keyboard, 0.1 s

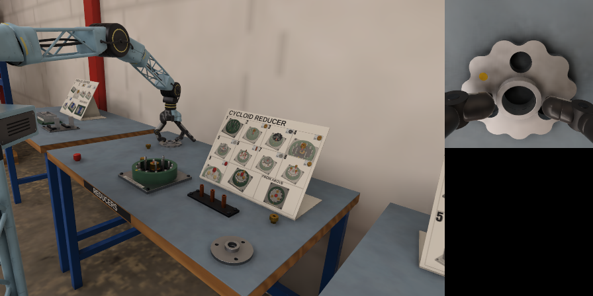R -261 412 1450, 0 100 0, 93 0 36, 46, tips 0 -36 158, 30 124 158, 0 33 160, -30 122 159. Camera 432, 2 29 96, 100 -5 0

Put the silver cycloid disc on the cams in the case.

> x8 thumb 0 2 0 middle 0 -2 0
